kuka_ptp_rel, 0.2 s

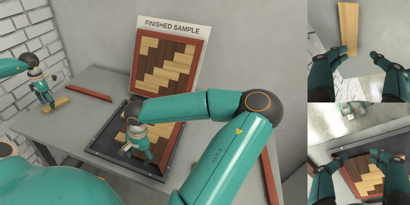R joints 143 56 -99 132 112 -66 22, 327 -58 78, 1 1 -100, 24 97 1, 52, tips 0 -35 145, 12 34 147, -12 34 147. L joints 84 106 -62 99 -75 85 -91, 443 488 58, -2 -1 -100, -29 -96 1, 53, tips 0 36 145, 12 -34 147, -12 -34 147. Torso joints 401. Base. Camera -3 -226 680, 71 25 -66, 36 -93 3

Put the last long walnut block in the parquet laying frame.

R: PTP_REL {A1 -0.66, A2 9.73, A3 -3.02, A4 1.94, A5 -0.70, A6 -2.03, A7 -11.46}
R: GRIP(52.9)
L: PTP_REL {A1 -0.32, A2 0.10, A3 -0.28, A4 0.05, A5 -0.02, A6 -0.59, A7 -0.19}
L: GRIP(53.5)
